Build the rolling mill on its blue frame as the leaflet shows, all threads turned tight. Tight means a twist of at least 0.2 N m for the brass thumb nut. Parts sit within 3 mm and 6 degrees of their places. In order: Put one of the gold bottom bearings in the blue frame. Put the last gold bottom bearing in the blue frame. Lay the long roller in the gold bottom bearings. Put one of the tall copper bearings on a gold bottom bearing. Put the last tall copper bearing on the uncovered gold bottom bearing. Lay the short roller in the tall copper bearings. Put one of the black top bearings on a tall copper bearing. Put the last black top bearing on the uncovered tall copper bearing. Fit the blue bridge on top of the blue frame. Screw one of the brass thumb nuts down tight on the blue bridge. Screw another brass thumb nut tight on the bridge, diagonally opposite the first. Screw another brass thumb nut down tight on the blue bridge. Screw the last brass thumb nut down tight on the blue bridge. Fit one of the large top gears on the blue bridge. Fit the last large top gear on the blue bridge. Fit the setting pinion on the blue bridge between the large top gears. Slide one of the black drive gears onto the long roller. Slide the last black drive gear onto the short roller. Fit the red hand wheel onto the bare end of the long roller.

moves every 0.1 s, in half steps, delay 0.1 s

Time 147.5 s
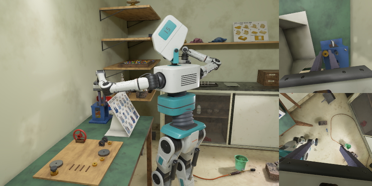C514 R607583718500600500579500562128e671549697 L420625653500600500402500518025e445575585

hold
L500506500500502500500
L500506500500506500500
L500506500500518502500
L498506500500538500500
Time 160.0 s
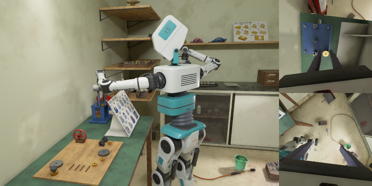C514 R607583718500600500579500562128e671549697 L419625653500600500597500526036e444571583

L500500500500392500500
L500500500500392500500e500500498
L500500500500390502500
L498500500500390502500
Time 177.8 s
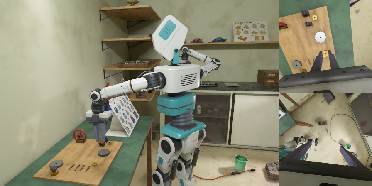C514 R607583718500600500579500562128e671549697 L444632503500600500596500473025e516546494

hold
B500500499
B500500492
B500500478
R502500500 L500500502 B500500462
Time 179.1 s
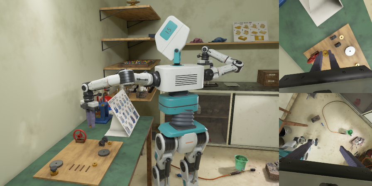C514 R650583697500600500596500528128e700550656 L417632559501600500579499439025e482546522

B500500478
R498500501 L501500497
hold
hold
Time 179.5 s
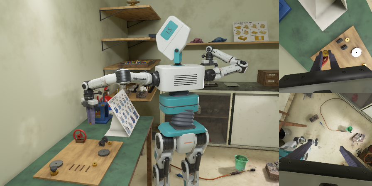C514 R656583693500600500597500522128e704549646 L416632568500600500576500435025e477546530

hold
hold
L499484509500498500500
L496466523500492500500
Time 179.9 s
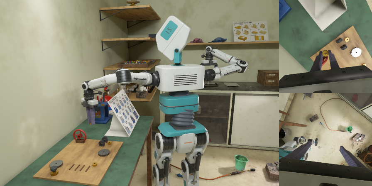C514 R655583693500600500597500523128e704549647 L415631568500600500576500435025e477545529

L492460555500482500500
L486462588500470500500
L482462604500464500500e442490543
L482462611501464502500e438496549
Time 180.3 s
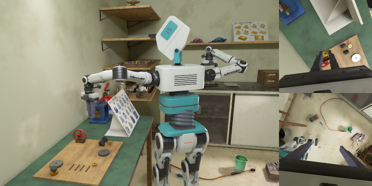C514 R655583693500600500597500523128e704549647 L413623582500600500586500449025e472542534

L483462613501462502500e436498556
L486466614501462502500e437502562
L488470615502462499500e438510566
L489474617503462501500e439518572
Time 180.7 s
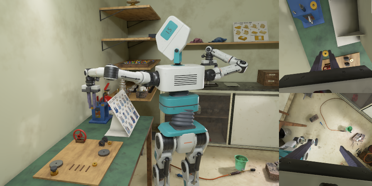C514 R655583693500600500597500523128e704549647 L410615607500600500597500475025e457541546

L490478619501462502500e440528581
L492480618501462502500e443540588
L492486618501462502500
L490492619501462502500
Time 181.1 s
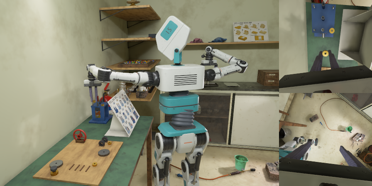C514 R655583693500600500597500523128e704549647 L408610633500600500600500504025e444548564

L488500619500460500500
L488508619500460500500
L487514622501462502500e495562638
L486518620502464504500
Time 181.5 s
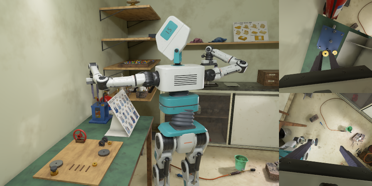C514 R655583693500600500597500523128e704549647 L405611659501600500594499534025e436566592

L486518609502466504500
L486520594502470504500
L490526560502482504500
L493530525
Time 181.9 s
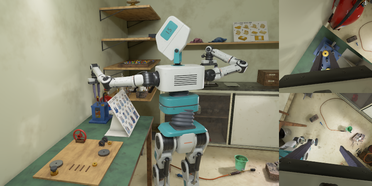C514 R655583693500600500597500523128e704549647 L403615682501600500583499556025e440571619

L495526504501500502500
L498516501
hold
hold
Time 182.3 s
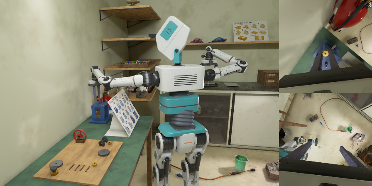C514 R655583693500600500597500523128e704549647 L402620683500600500582500557025e441572621

hold
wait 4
L499506498
L499512498
L499514498
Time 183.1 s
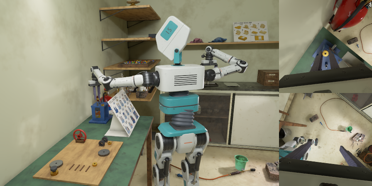C514 R655583693500600500597500523128e704549647 L402621683500600500583500556025e440573621

L499512498
L500510500
L500510500
L500512500
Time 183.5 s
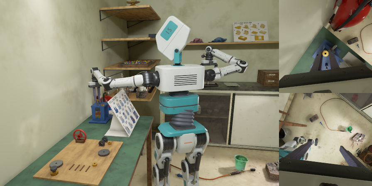C514 R655583693500600500597500523128e704549647 L402623683500600500583500556025e440573621

L500512500
hold
L500506500
hold
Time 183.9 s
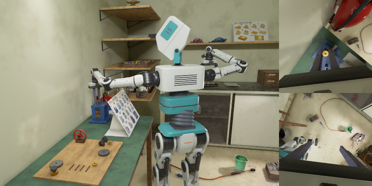C514 R656583693500600500597500523128e704549647 L402625683500600500583500557025e440574620

hold
L500506500500502500500
L500506500500506500500
L500506500500518500500
L500506500500538500500
L500506500500560500500
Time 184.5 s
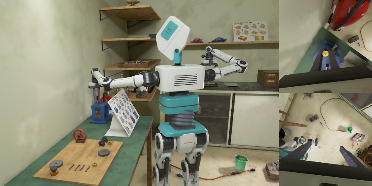C514 R656583693500600500597500523128e704549647 L402625683500600501590500543025e440574620

L500506500500580500500
L500506500498592501500
L500506500498596501500
L500506500499598498500
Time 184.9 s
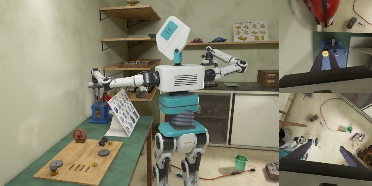C514 R656583693500600500597500523128e704549647 L402625683499600500598501480025e440573619

L500506500499598498500
L502506499500596500500
L502506499500596500500
L502506499497596499500
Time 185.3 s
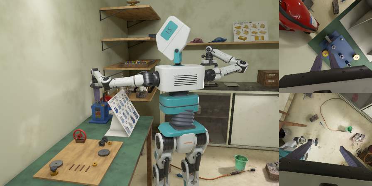C514 R655583693500600500597500523128e704549647 L402625683500600501559501420025e440572619

L502506499497596499500
L502506499499596498500
L502506499499596498500
L502506499498596501500
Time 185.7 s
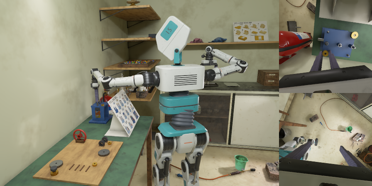C514 R655583693500600500597500523128e704549647 L402625683500600501491501400025e440571619

L502506499498598501500
L502506499499588498500
L501506497499570498500
L501506497497550499511
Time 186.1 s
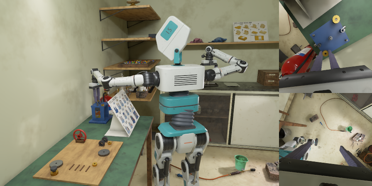C514 R656583693500600500597500523128e704549647 L402625683500600501434501425025e439570618

L501506497497528499500
hold
L502504499500498500500
L500500500500482500500
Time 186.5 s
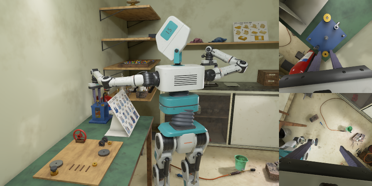C514 R655583693500600500597500523128e704549647 L402626683500600500426500433036e439570618

L500498500500462500500
L501500502500440500500
L500500500500418500500
L500500500500406500500
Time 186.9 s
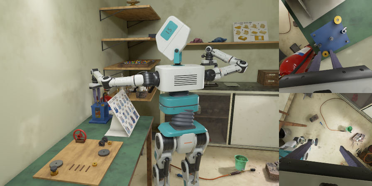C514 R655583693500600500597500523128e704549647 L402626683500600500454500411036e439570619

L500498500500402500500
L500500500500400500500
L499500498500400500500
L500500500500402500500
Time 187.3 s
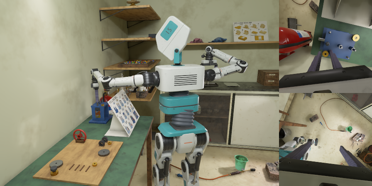C514 R655583693500600500597500523128e704549647 L402625683500600500536500407036e440571619

L500500500500402500500
L500500500500400500500e502510506
L500498500500400500500
L500500500500402500500
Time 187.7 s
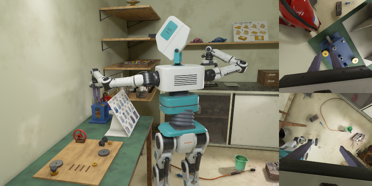C514 R655583693500600500597500523128e704549647 L402625683500600500586500449036e440572619

L500500500500402500500
L500500500500400500500
L500500500500400500500
L500500500498412501500
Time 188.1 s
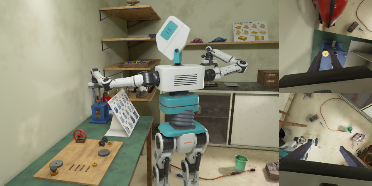C514 R655583693500600500597500523128e704549647 L402625683500600501595499531036e440574620

L500500500498430501500
L501498502500452500464
L500498500500474500500
L500500500501490502500
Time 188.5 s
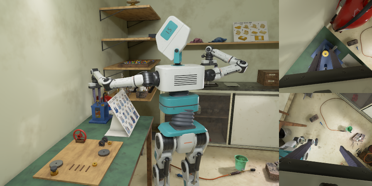C514 R655583693500600500597500523128e704549647 L402625683500600500576500565036e440574620

hold
L500500500500500500500
hold
hold
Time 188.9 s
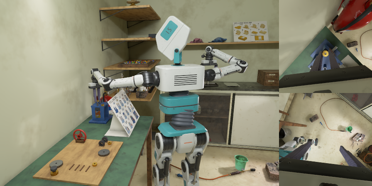C514 R655583693500600500597500523128e704549647 L402625683500600500576500566025e440574620

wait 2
L500500500500502500500
L500500500500506500500
L500500500500520500500
L500500500500538500500
L500500500500560500500
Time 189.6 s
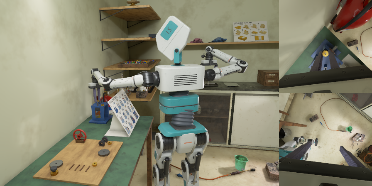C514 R655583693500600500597500523128e704549647 L402625683500600500582500557025e440574620

L500500500500582500500
L500500500499594498500
L500500500499598498500
L500500500500600500500
